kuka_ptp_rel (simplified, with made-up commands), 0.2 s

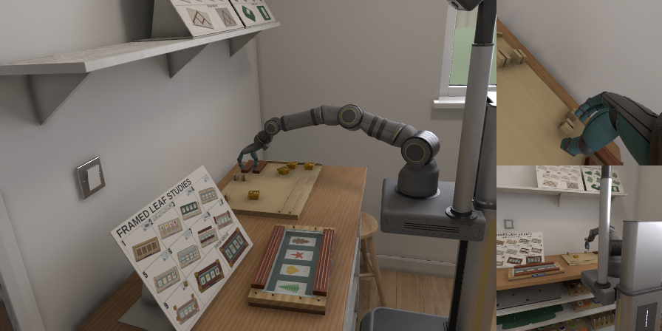R joints 21 65 27 43 -23 35 -3, 724 -93 77, 7 0 -100, 100 -1 7, 42, tips 13 12 104, 18 67 105, 3 67 105. Torso joints 558. Base. Camera 171 1416 702, 32 -88 -36, -95 -32 -7

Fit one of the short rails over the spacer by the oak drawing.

PTP_REL {A1 -0.18, A2 -0.01, A3 -0.12, A4 -0.02, A5 -0.08, A6 0.00, A7 0.18}
GRIP(42.4)
SET_base({forward -0.8, left -50.5, turn_left 0.05})
